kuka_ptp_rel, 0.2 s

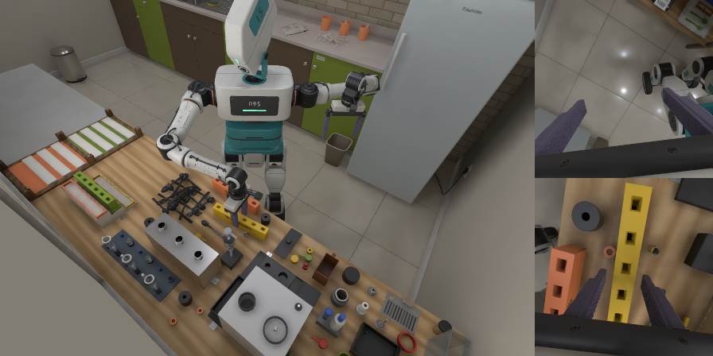R joints 80 19 -86 82 81 -89 4, 499 -64 56, 0 1 -100, 86 -51 -1, 58. L joints 86 105 -47 139 122 -114 41, 199 380 264, 0 0 -100, 0 -100 0, 128. Torso joints 327. Base. Camera 1124 -10 1016, -66 6 -75, 4 100 4

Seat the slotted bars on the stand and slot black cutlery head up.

R: PTP_REL {A1 -0.79, A2 -0.16, A3 0.43, A4 -0.30, A5 -0.72, A6 -0.11, A7 0.25}
R: GRIP(18.4)
L: PTP_REL {A1 -0.10, A2 0.35, A3 -0.48, A4 0.31, A5 -0.37, A6 0.51, A7 -0.27}
SET_torso({t1 2.5})
